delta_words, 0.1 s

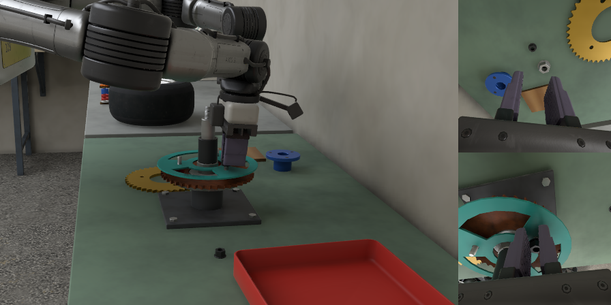R 15 302 1062, -7 100 -1, 19 0 -98, 14. L 33 257 1288, 0 100 0, -95 0 32, 30. Base. Camera 418, 1 27 96, 100 -3 0

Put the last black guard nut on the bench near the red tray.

R right 1 up 17 near 2 tipaway 0 close 7 L right 0 B500500500
